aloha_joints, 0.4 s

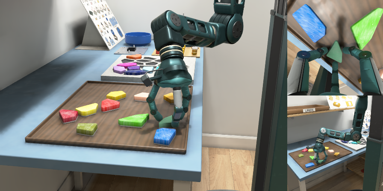R joints -47 -1 105 34 -83 123, 260 280 29, 0 0 -100, 28 -96 0, 48, tips 0 -32 153, 28 16 153, -28 16 153. Torso joints 716. Base. Camera 262 1184 395, 8 -94 -32, -100 -8 0
[-0.816, -0.015, 1.836, 0.590, -1.447, 2.144, 0.32, 0.000, -0.032, 0.153, 0.028, 0.016, 0.153, -0.028, 0.016, 0.153, 0.716, 0.000, 0.000, 0.000]

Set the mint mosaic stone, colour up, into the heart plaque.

[-0.816, -0.017, 1.815, 0.592, -1.426, 2.129, 0.17, 0.000, -0.028, 0.152, 0.023, 0.014, 0.152, -0.023, 0.013, 0.152, 0.716, 0.000, 0.000, 0.000]
